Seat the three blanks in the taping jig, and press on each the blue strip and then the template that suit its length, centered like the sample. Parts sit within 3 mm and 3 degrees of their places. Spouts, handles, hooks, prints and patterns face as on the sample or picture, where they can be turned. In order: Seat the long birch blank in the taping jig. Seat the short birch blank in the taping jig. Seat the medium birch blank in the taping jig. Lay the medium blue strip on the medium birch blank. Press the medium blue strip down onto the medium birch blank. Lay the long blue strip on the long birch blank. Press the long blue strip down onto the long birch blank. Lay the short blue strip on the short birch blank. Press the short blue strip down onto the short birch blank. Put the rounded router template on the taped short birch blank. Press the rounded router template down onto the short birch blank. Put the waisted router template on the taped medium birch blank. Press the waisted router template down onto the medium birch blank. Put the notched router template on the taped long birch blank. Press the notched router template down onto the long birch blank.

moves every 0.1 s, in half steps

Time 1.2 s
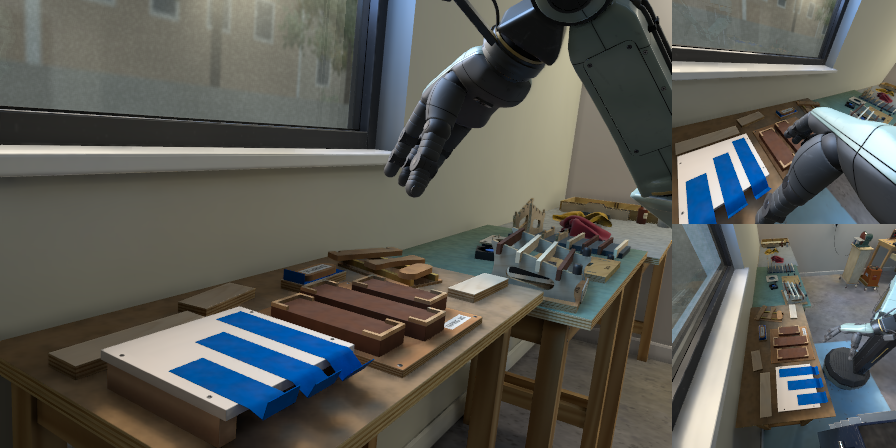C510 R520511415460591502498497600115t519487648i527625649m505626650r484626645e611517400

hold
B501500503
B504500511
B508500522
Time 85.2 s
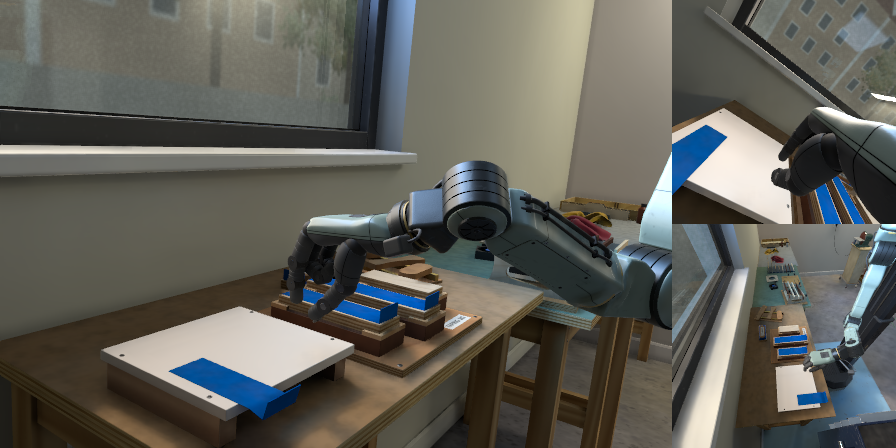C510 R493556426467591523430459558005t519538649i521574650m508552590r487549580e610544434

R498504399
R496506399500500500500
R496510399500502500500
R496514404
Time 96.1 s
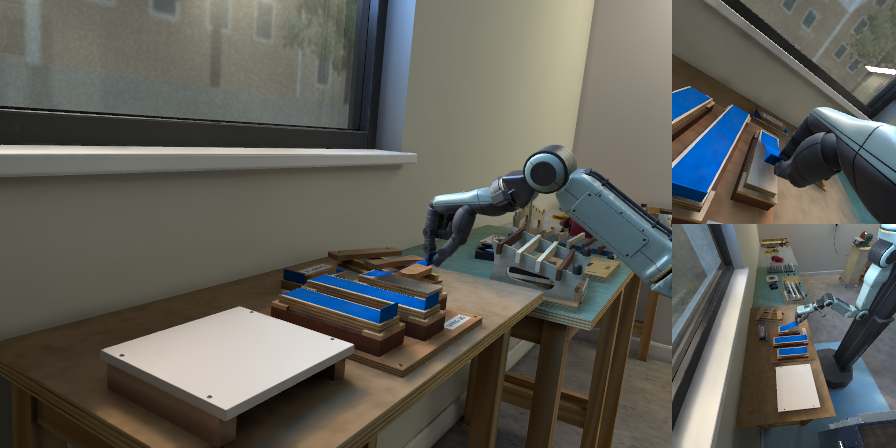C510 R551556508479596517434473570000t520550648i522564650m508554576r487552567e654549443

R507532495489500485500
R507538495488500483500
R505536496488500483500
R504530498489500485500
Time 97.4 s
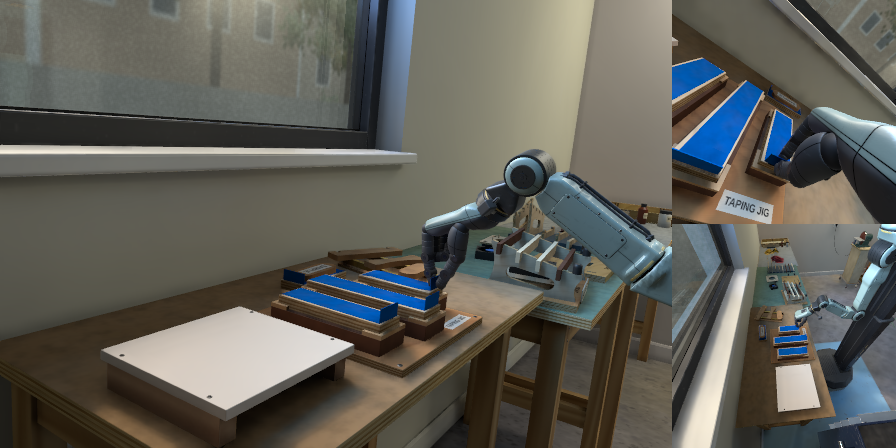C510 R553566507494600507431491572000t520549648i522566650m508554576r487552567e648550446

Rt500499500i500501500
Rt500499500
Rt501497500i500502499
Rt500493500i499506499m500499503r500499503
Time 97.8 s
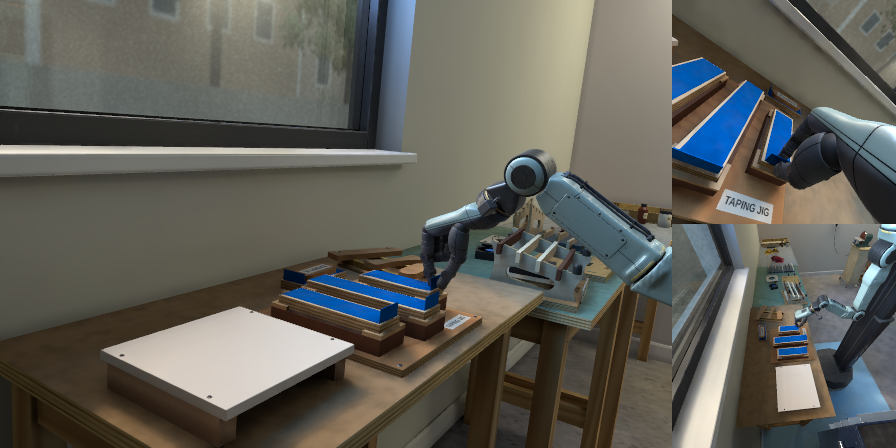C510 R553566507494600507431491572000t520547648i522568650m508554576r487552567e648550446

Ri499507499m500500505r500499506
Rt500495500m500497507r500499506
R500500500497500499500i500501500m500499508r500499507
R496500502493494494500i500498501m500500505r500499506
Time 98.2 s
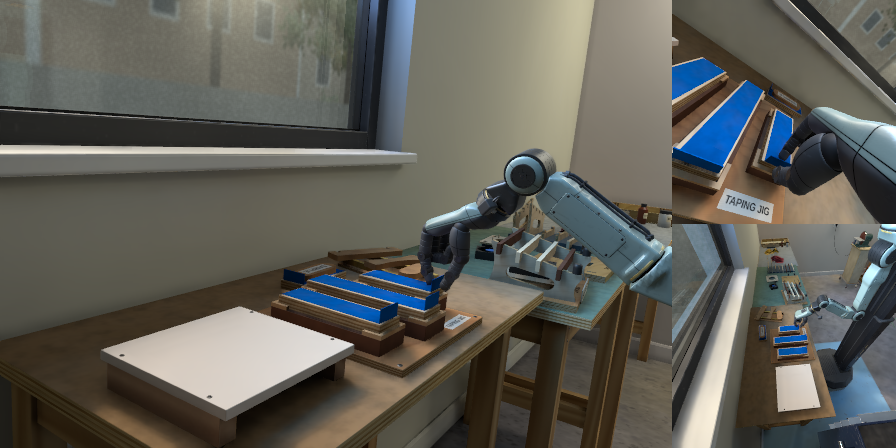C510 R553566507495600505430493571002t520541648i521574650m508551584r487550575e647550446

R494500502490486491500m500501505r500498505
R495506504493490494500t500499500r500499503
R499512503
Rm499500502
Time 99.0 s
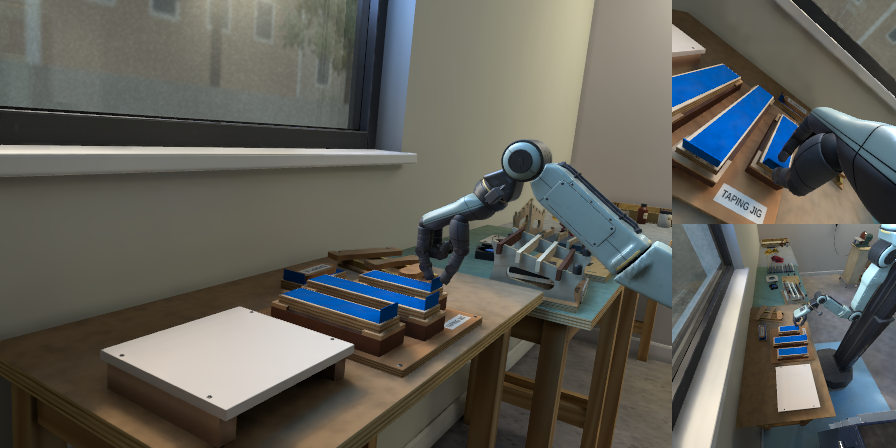C510 R552562507497600503419496559002t520541648i521572650m507552589r487549579e643550449

R489468509501494502500
R472484521i499500500
R460502528
R465526524
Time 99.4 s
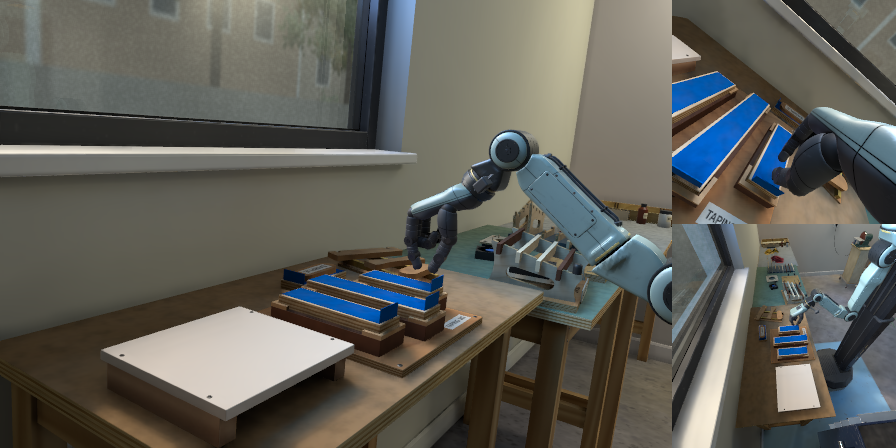C510 R546560512497600503418496558002t520541648i521572650m507552589r487549579e636550454

R478544516
R490538507
R496524502
R490512507
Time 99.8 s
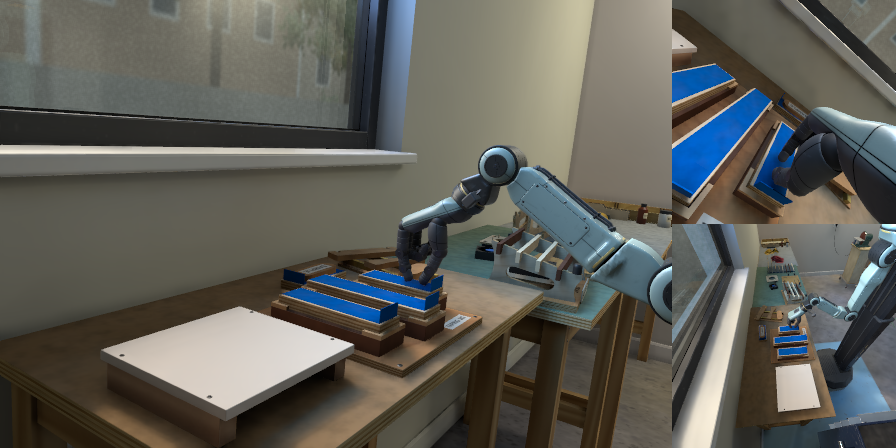C510 R544566513496600503418496558002t520541648i521572650m507552589r487549579e636550454

R477510517t500499501
R462510527
R455510532
R452512536t500505500
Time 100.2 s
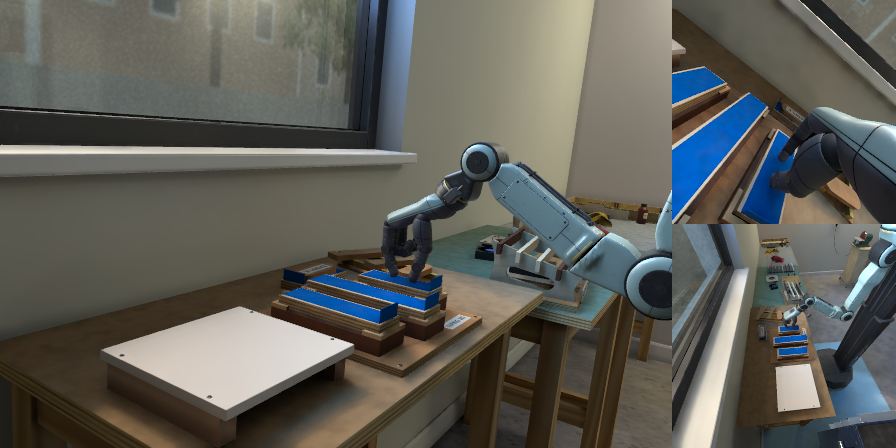C510 R536566518497600502418497558015t519528651i521572650m507552589r487549579e629549459

R450512536t501510498
R447514540t501521497
R448514537t501516496
R451512534t501513497
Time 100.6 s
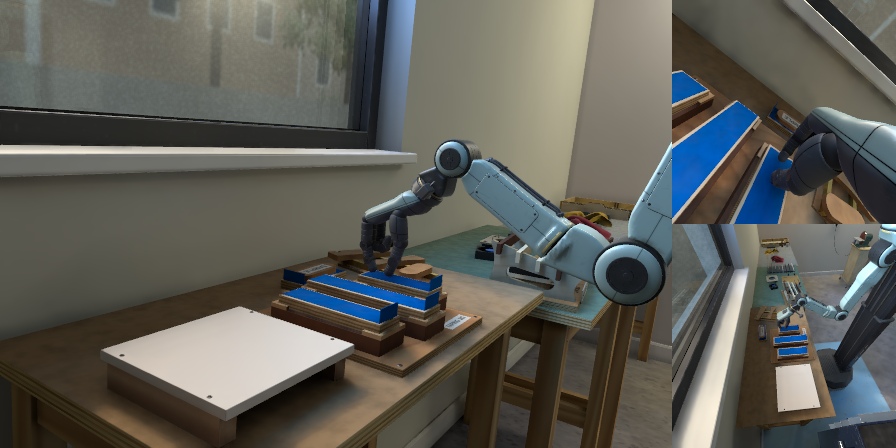C510 R526566526498600502418497558004t519539649i521572650m507552589r487549579e619546466

R455512532t501513497
R468512522t502515496
Rt501505499
hold
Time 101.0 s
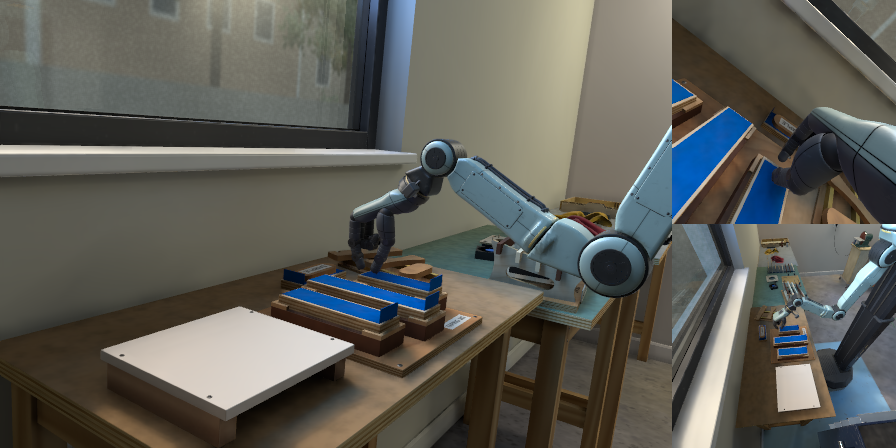C510 R521566529497600502418497558003t519540649i521572650m507552589r487549579e614544469

hold
R498492505501500502500t501509497
R502476510498500505500t501508497i500501500
R518470527491500515500t500494500i500504500
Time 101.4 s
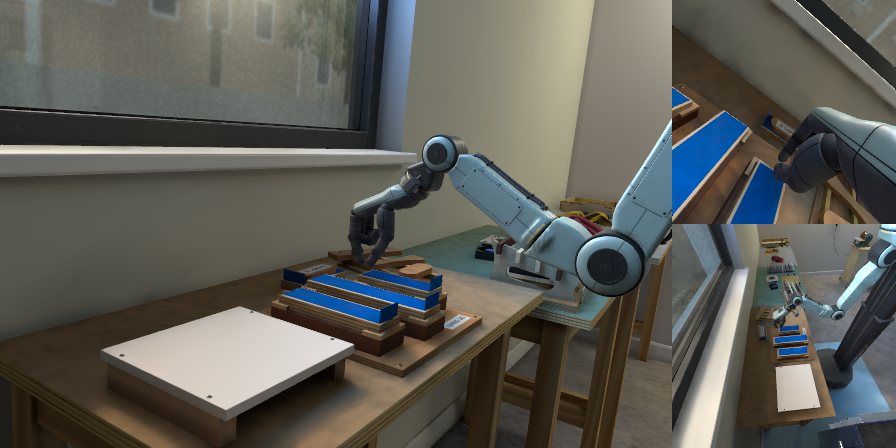C510 R521563531494600500418495558000t520548646i521572650m507552589r487549579e614544470

R539476544483500520500t499485502i499508500
R553486558475500522500t499482502i498511500
R558492569470498522500t499484501i498512500
R561498581467498519500t500486501i499512500
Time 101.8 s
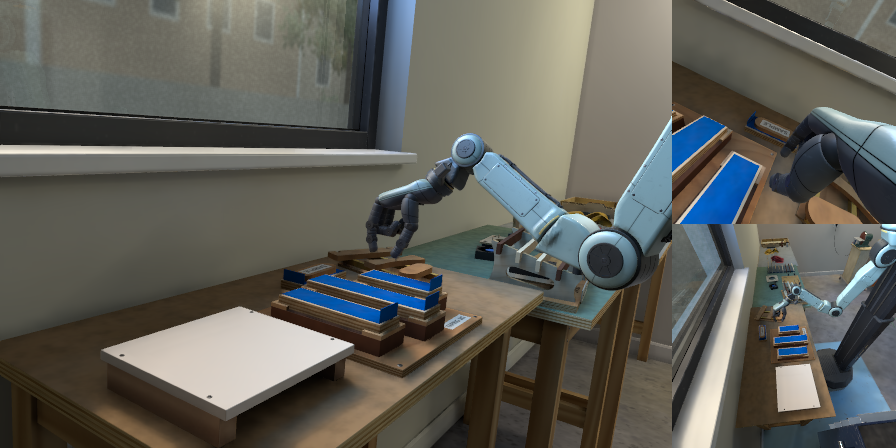C510 R532560543478596481419493558021t519528648i520585650m507552589r487549579e619544477

R563502586468498516500t500488500i499511500
R568506588474498511500
R570510588479498507500i500504500
R568514582485498504500
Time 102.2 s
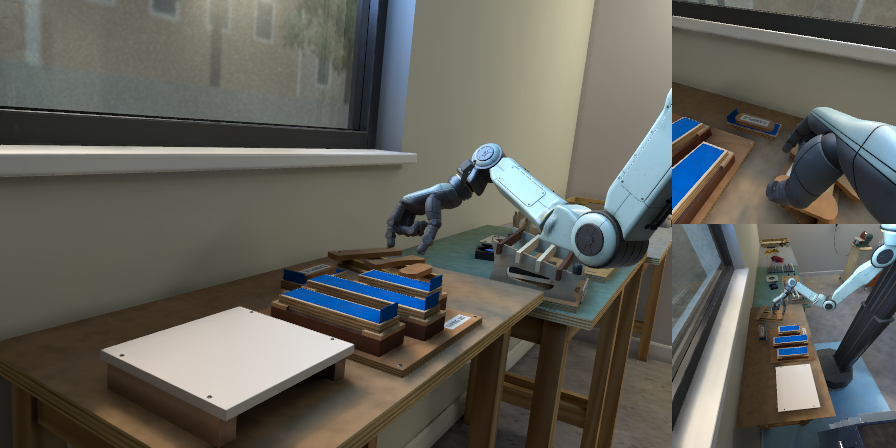C510 R547561562472588462418498558035t519519648i519594650m507552589r487549579e623539492

R560518574490498502500
R542522554496500500500
R525520533499500498500
R511512515
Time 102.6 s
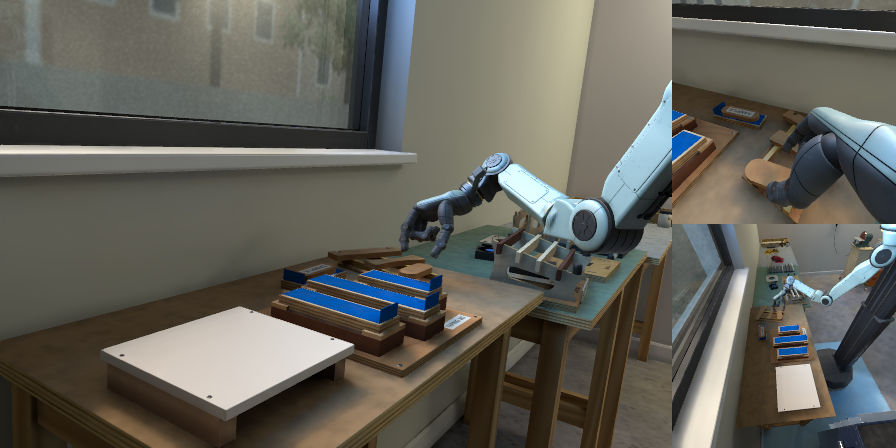C510 R555566572471586459418500557035t519519648i520594650m507552589r487549579e625534501

hold
hold
hold
hold
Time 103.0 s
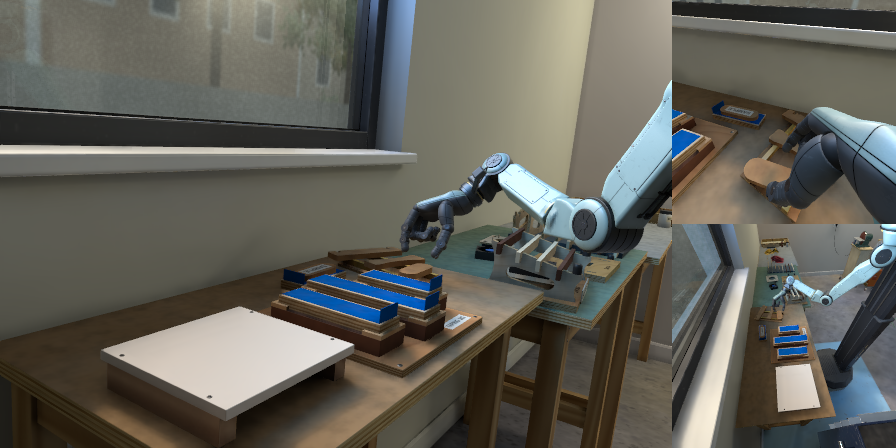C510 R555566572472587459418500557035t519519648i520594650m507552589r487549579e625534502

R496516495
R493530490
R493534488
R494532492
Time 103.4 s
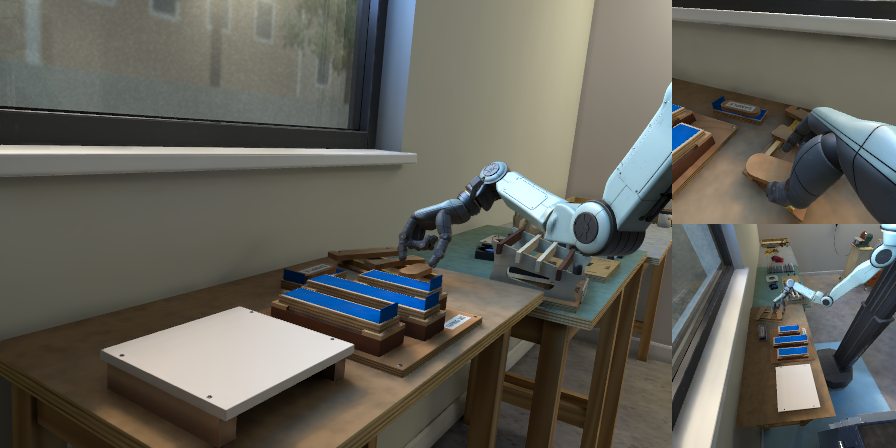C510 R554572570472587459418500557035t519519648i520594650m507552589r487549579e625535500

R498530496
R499524498
R500514500
hold
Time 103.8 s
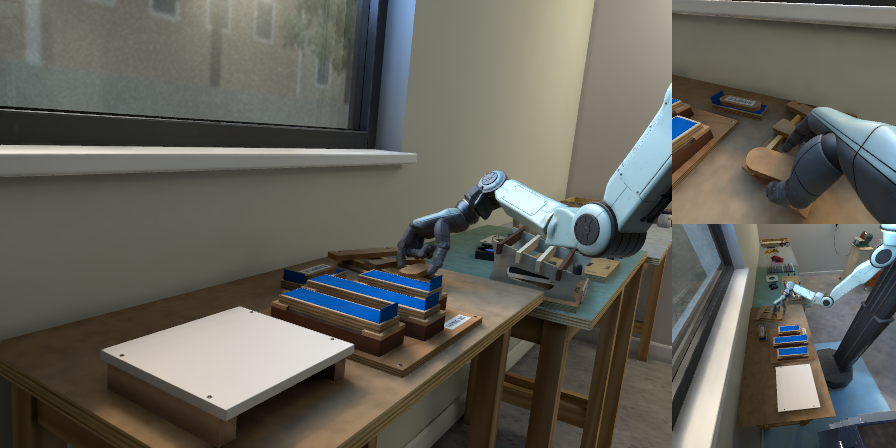C510 R554576570472587459418500557035t519519648i520594650m507552589r487549579e625536499

hold
Rt501503500i500498500
Rt501506500i500495500
Rt500506500i500495500
Ri500495500
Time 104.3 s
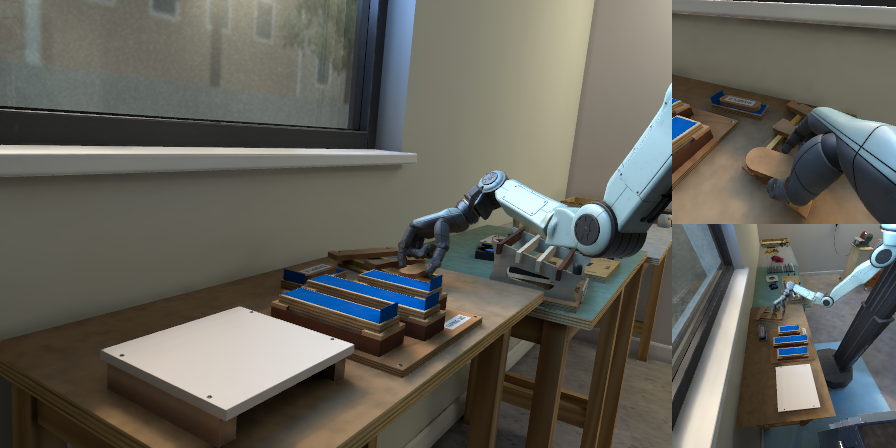C510 R554576570472587459418500557028t520524648i520590650m507552589r487549579e625536499

Rt500503500i500494500
Rt500503500i500494500
Rt500503500i500494500
Rt500501500i500497499
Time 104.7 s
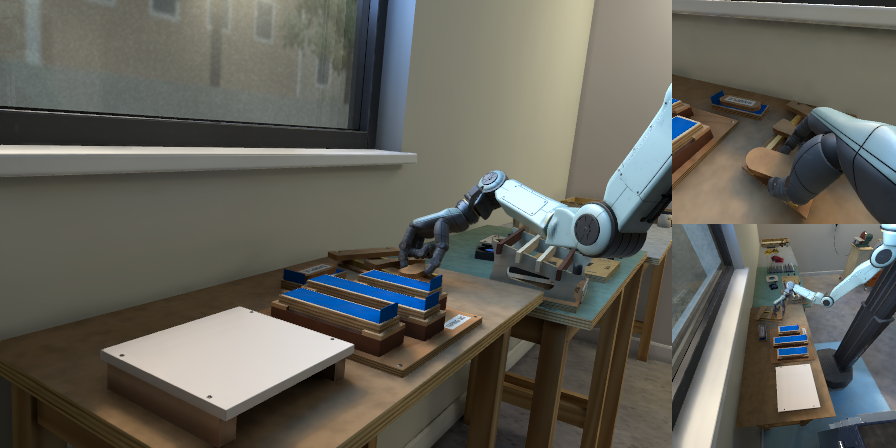C510 R554576570472587459418500557025t519525649i520586651m507552589r487549579e625536499

Rt500506499i500492498m500500498r500500498
Rt501512498i501488497m501500496r500500496
Rt501513497i501487497
Rt501514498m500500496r500500497
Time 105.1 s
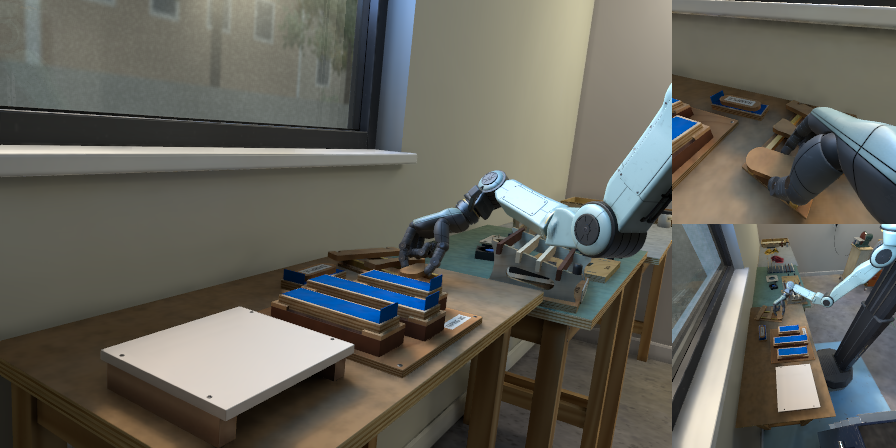C510 R554576570472587459418500557023t520526648i520585650m508552585r487549576e625536499

Rm500500496r500500497
Rt501513498i502487498m500500496r500500497
Rm500500496r500500497
R500496500m500500496r500501497
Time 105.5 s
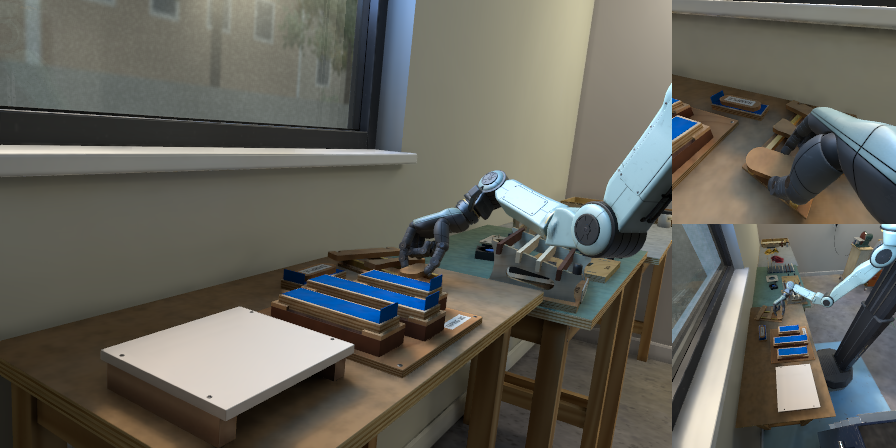C510 R554576570472587459418500557023t520526649i520585650m508552580r487549572e625536499

R499482498498502501500
R499468494498506501500m500501497r500501497
R496466480496516502500
R492472466495526504500m500501498r500501498
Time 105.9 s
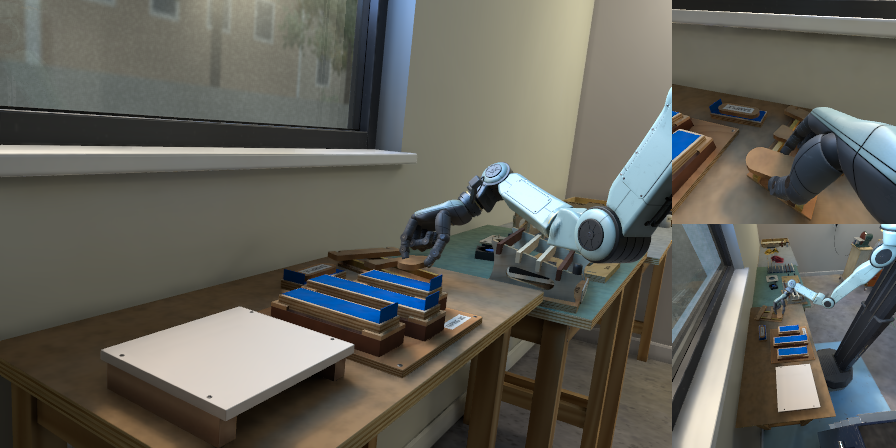C510 R553570567467586460423500564023t520526649i520585650m508553577r487550569e626537496

R491476458494534507500
R490480456494536507500m500501499r500502499
R490484456496536506500
R490486456496536506500
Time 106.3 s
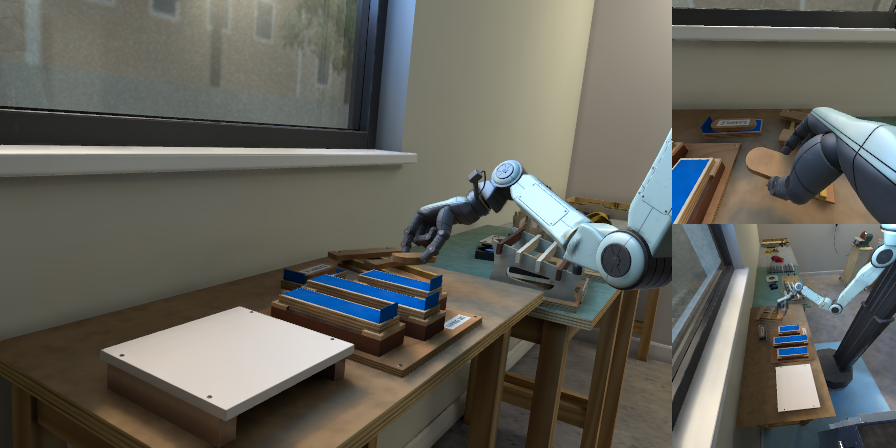C510 R550565558453583469444500583024t520526649i520585650m508554576r487552568e630544480

R489488455495536504500
R489490455495536504500
R487490454498536505500
R487490454499536503500
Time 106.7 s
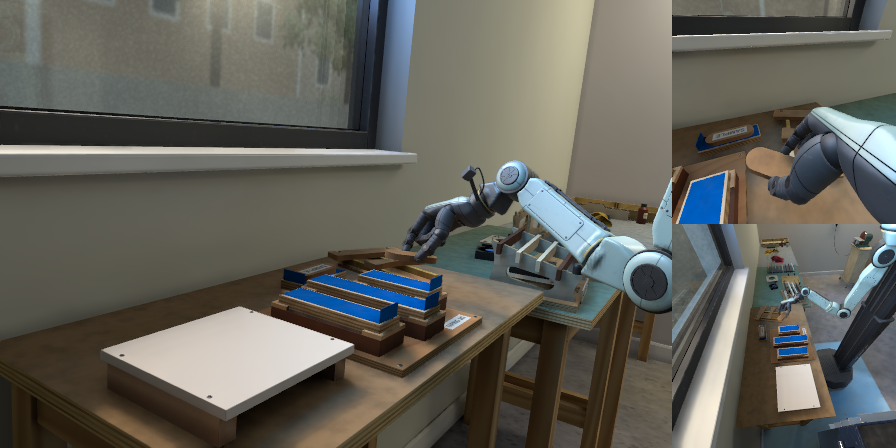C510 R547563549444580481469500595024t520526649i520585650m508554576r487552568e634549464

R488490453499536503500
R487490454501536502500
R487492454500536500500
R487494454499536498500
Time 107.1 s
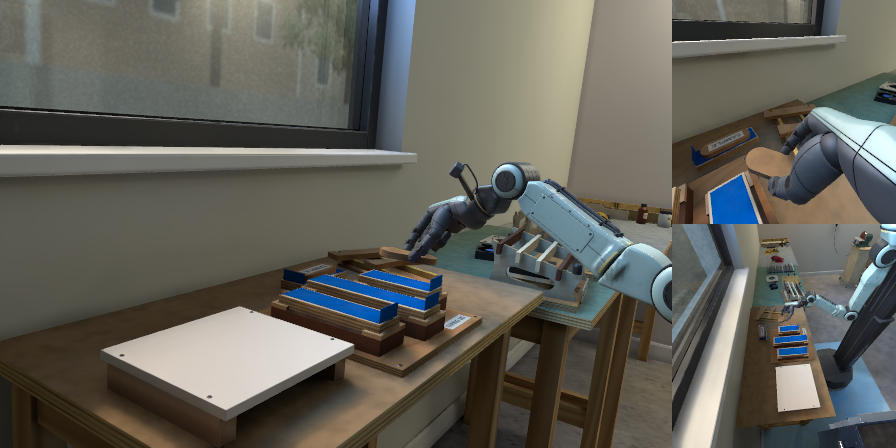C510 R545561539440580498496500600024t520526649i520585650m508554576r487552568e638550454

R485496454498536496500
R484494457498536496500
R486496456498536494500
R486498456498536494500
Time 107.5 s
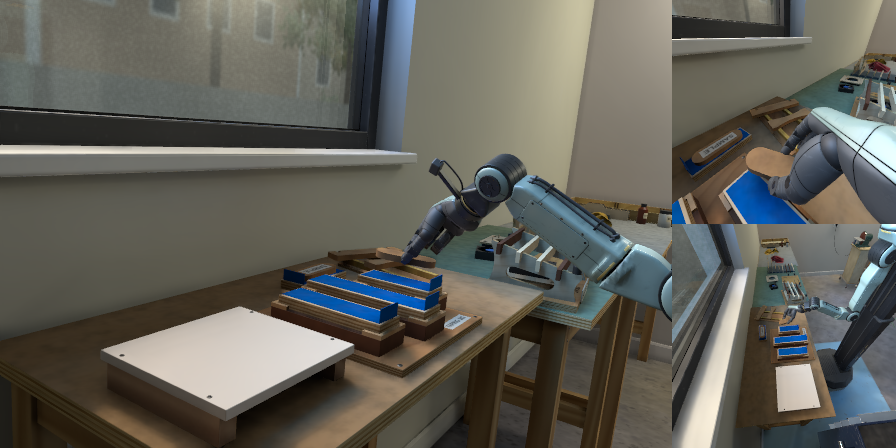C510 R542560530444582513524500597024t520526649i520585650m508554576r487552568e638550452

R484502457497538493500
R484504457496536491500
R482510458496534491500
R484514463494532492500
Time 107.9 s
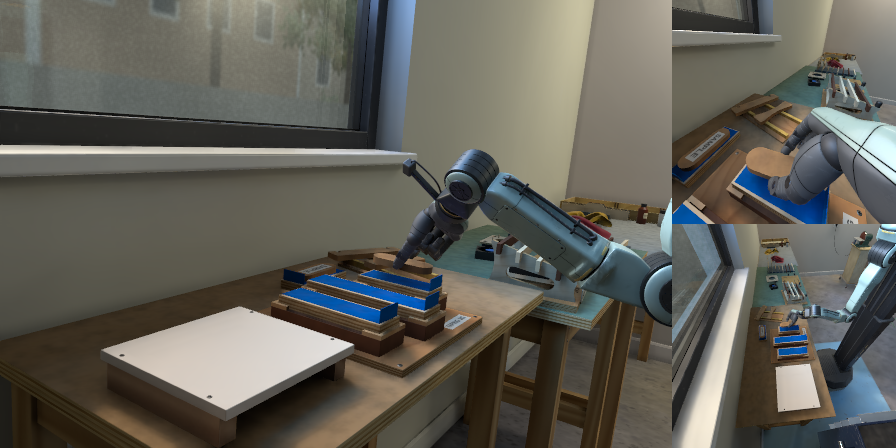C510 R539561521454585526549500587024t520526649i520585650m508554576r487552568e630549454

R488518472495524493500
R492520482496516495500
R496514491
hold
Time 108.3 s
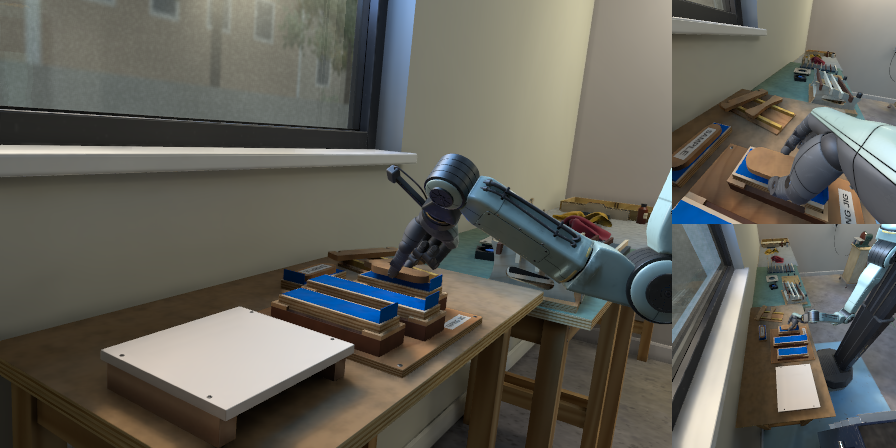C510 R537564518459586529558500582024t520526649i520585650m508554576r487552568e624548454

hold
hold
hold
R502504499
R504508500498498501500
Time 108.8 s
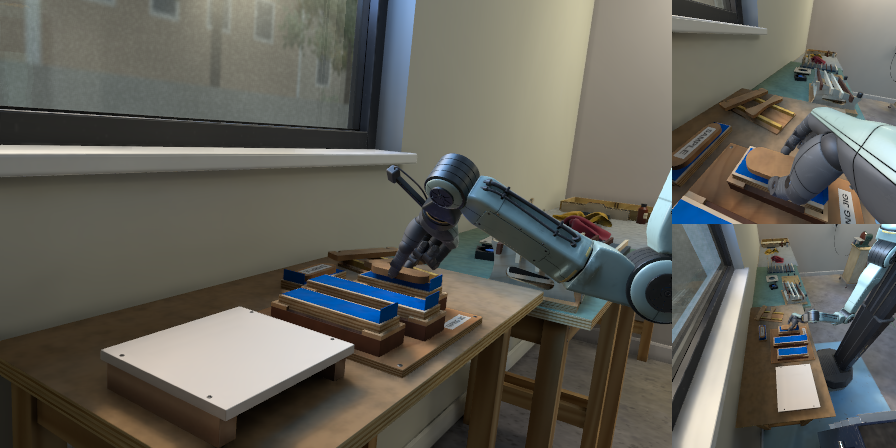C510 R537565518459587529558500582024t520526649i520585650m508554576r487552568e624548454

R503510501
R503508501
R500506500
R500504500
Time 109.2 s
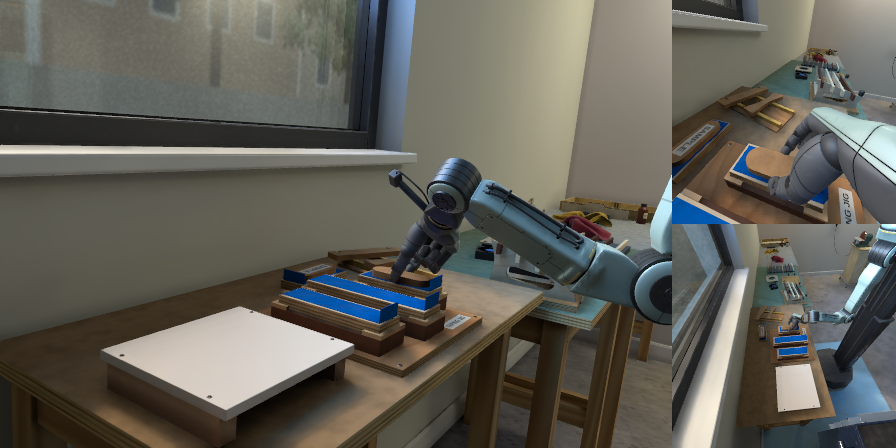C510 R538566518459587528557501582024t520526649i520585650m508554576r487552568e625548454

hold
hold
R498502501
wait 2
Rt500507499i501493499
Rt499500500i500499500
Rt500499500i500501500
Rt500499500
Rt500499500i500501500
Rt500499500i500501500
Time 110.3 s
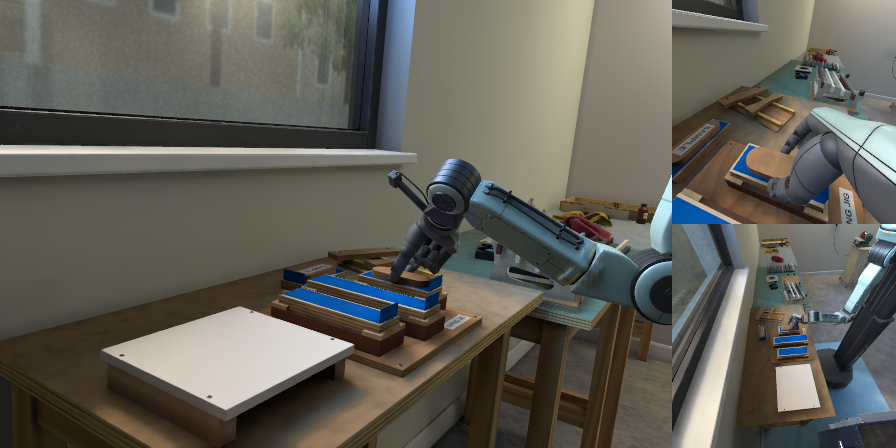C510 R538567518459587528557501582027t519524649i520587650m508554576r487552568e625548454

Rt500495500i500504500
Rt500496500i500505500
Rt500498500i500504500m500499502r500499502
Ri500501500m500499507r500498506
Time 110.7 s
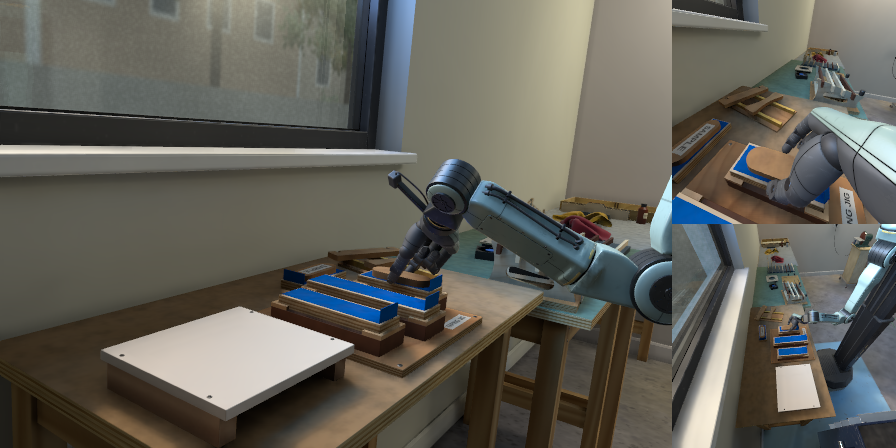C510 R538567518459587528557501582032t519521649i520591650m508554577r487552569e625548454

hold
Rm500500507r500499506
Rm500500507r500499506
Rm500499506r500498505
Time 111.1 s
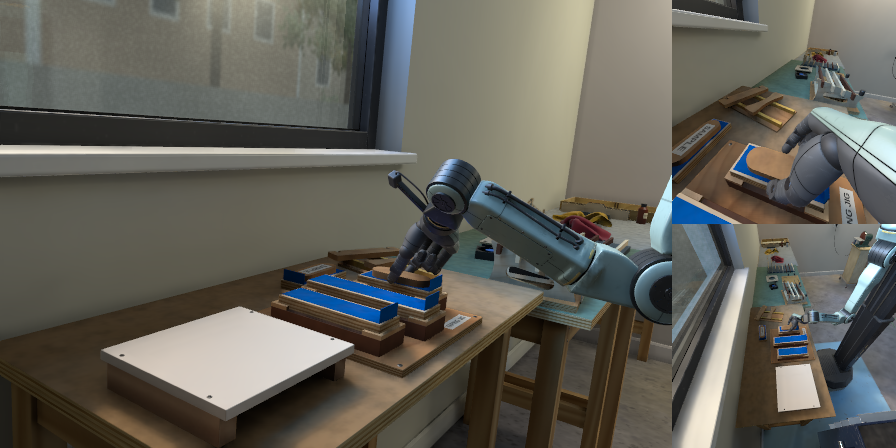C510 R538567518459587528557501582031t519521649i520591650m508553586r487549577e625548454

Rr500499504
R500492500m500500502
R502474499r500500501
R498468496
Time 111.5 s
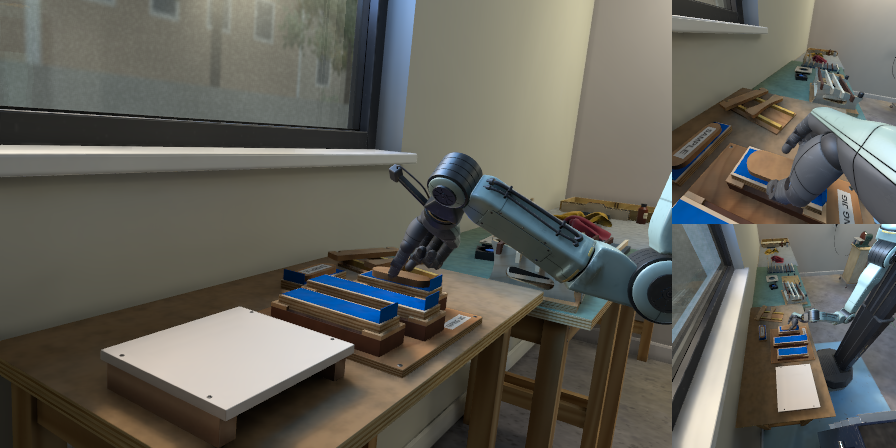C510 R538563518458587528557501582031t519521649i520591650m508553589r487549580e625548454

R490478487502502499500
R482490477
R475500467
R476508469
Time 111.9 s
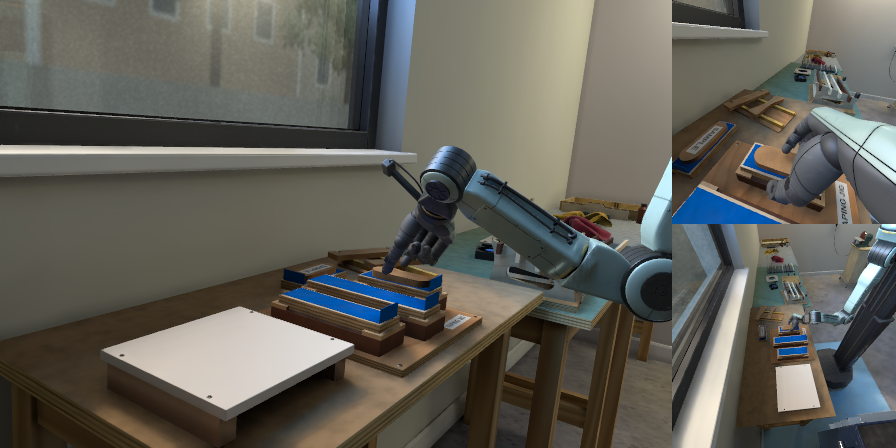C510 R534561512459586529558500582031t519521649i520591650m508553589r487548580e621548454

R488516481
R498520494
R500522500
R500522500497500499500
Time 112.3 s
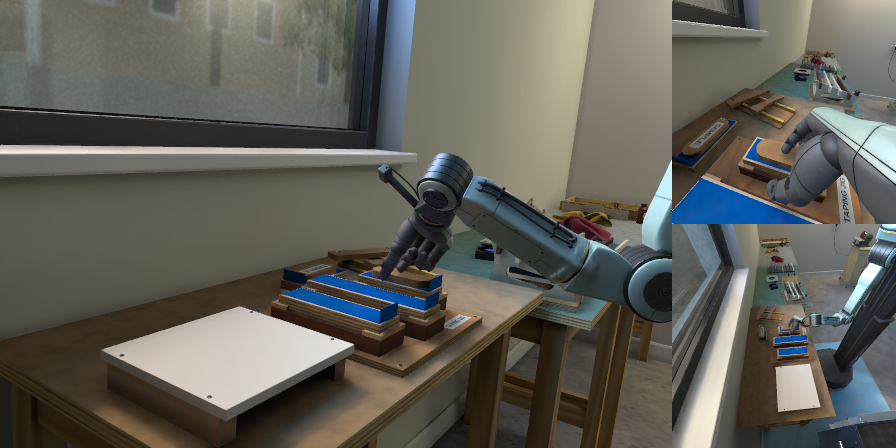C510 R533564511459586530558499581031t519521649i521590650m508553589r487548580e621547453

R498522501
Ri497501500
hold
hold
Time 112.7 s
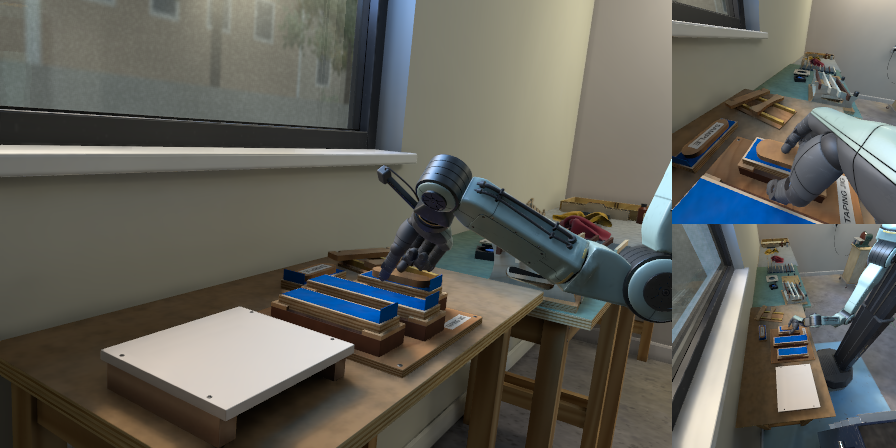C510 R533564511459586531558498581031t519521649i521590650m508553589r487548580e620547453

R498504501i497501500
R499486507494498502500t500502500i498500500
R504476531498488505500t500505500i499496500
R512472554501476508500t500505500i501495500
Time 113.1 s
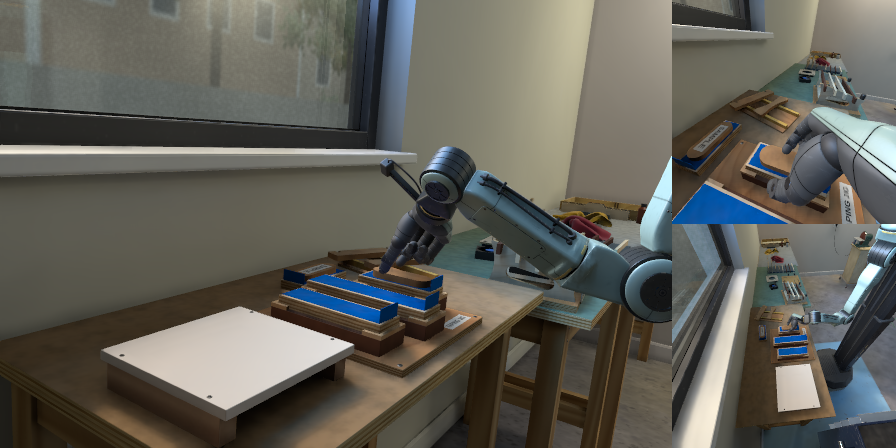C510 R533561515456586527553500585028t519524649i519589650m508553589r487548580e621548454

R519480570504468509500t500505500i501495500
R520490578505466511500
R518498582505466511500t500506499i500493499m500500498r500500498
R515500581505464511500t500499500i499500500m499500500r499500500
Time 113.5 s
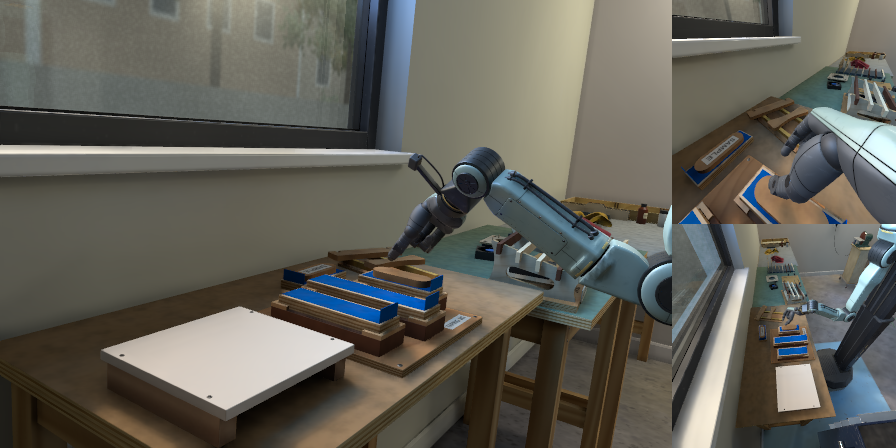C510 R536559531445582516529501596019t520529648i520583650m508553588r487549579e631549455

R515500581504464509500t500504499i500496499r500500499
R518500582503466507500t500498500i500502500r500500501
R518502584502466506500m500500501
R516504584502466504500
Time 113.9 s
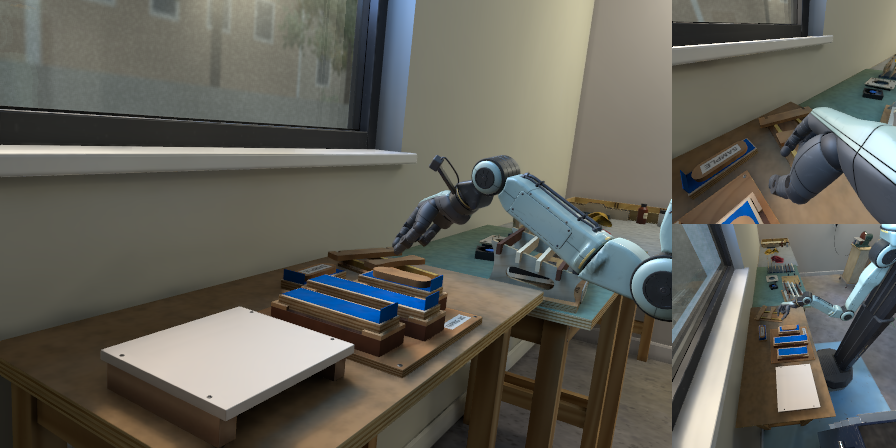C510 R539559548439579500502501600021t520528648i520584649m508552589r487548579e633549459

R515504587502464504500
R514504588503464501500
R515506587504464498500
R515508585503464497500
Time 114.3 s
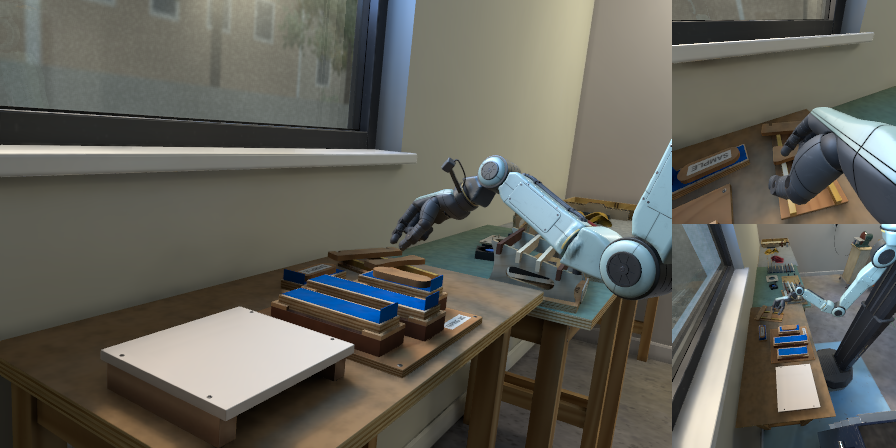C510 R542561566441579484475500597021t519528648i520584650m508552590r487548580e628546473

R514510583502466495500
R512510584503466492500
R512512580503466492500
R512514573504470494500
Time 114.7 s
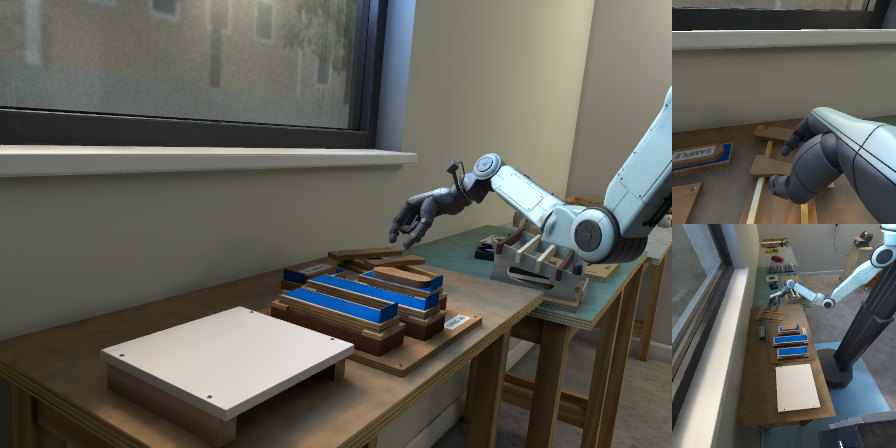C510 R545564583451582471450501587021t520528648i520584650m508552590r487548580e624537495

R508514555505478496500
R507512536505484496500
R503508516
R500502504
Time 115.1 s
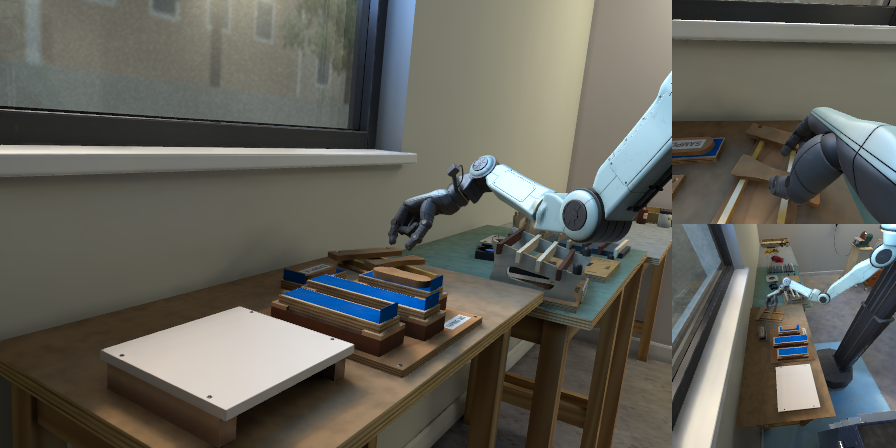C510 R547566590456584468442500581021t520528648i520584650m508552590r487548580e622530506

hold
hold
R500500500500500500500
hold
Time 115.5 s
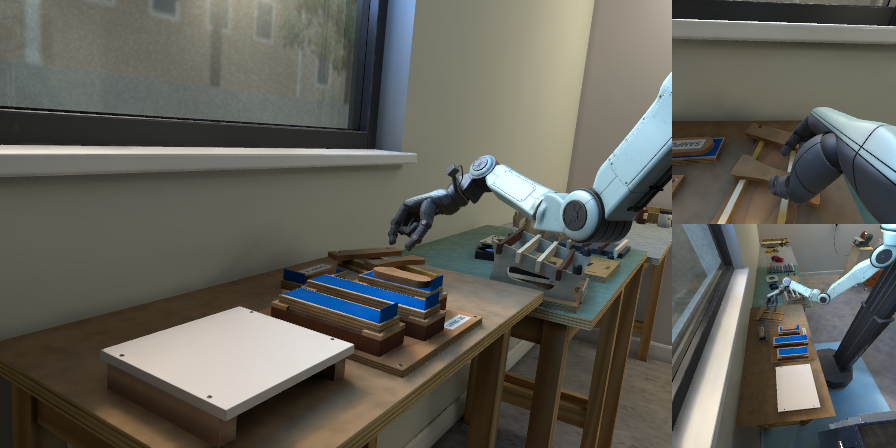C510 R546566590456584468442500581021t520528648i520584650m508552590r487548580e622531506

hold
R496514495
R492528492
R490536491
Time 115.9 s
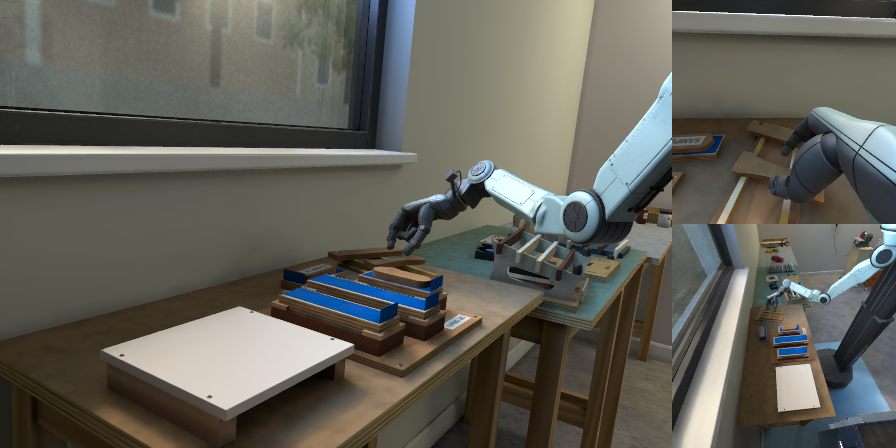C510 R545570589456584468442500581021t520528648i520584650m508552590r487548580e622531505

R491534495
R495530498
R499524498
R500512500
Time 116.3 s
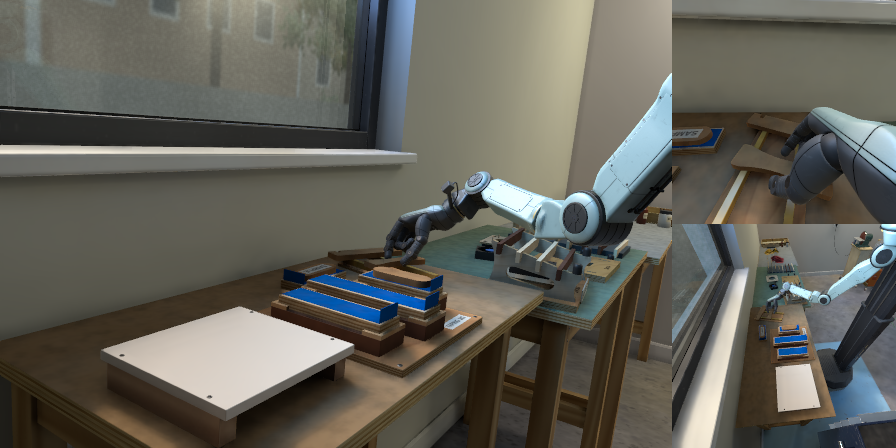C510 R544576588456584468442500581021t520528648i520584650m508552590r487548580e622531504

hold
R500500500
Rt500501500
Rt500504500i500497500
hold
Rt500504500
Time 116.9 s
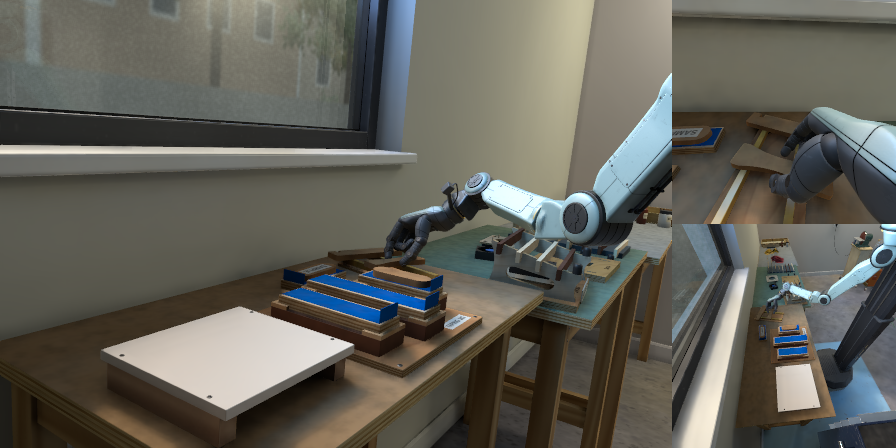C510 R544576588456584468442500581018t520531648i520583650m508552590r487548580e622532504

Rt500503500i500497500
Rt500503500i500497500
Rt500503500
Rt500503500i500497500
Rt500503500i500497500
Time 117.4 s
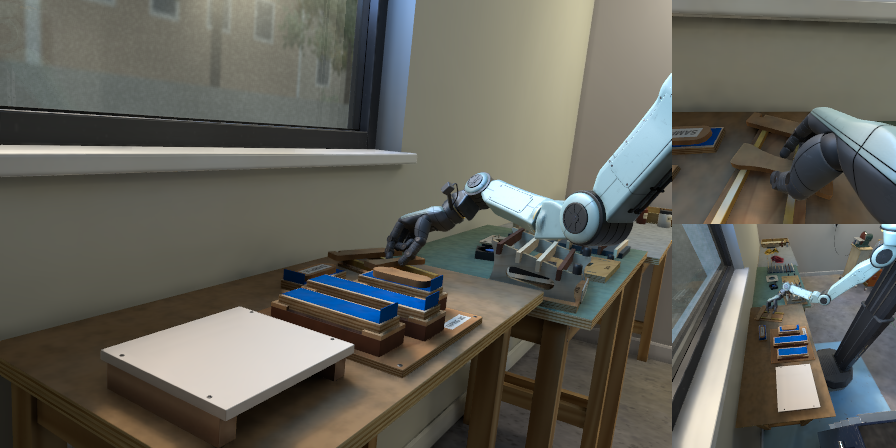C510 R544576588456584468442500581011t520535648i521579650m508552590r487548580e622532504

Rt500503500i500497500
Rt499503500i500496500
Rt500501500i500499500
Rt500505498i501494498m500500498r500500498
Rt501510497i502490497m500500496r500500496
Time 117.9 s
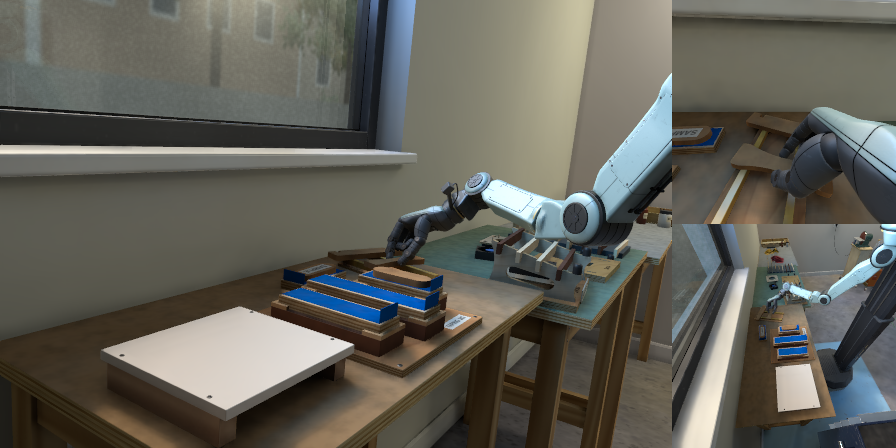C510 R544576588456584468442500581009t520537648i521577650m508552589r487549579e622532504

Rt501511497i501489497
Rt501511497m500500496r500500496
Rt501511497m500500496r500500497
Rr500500497
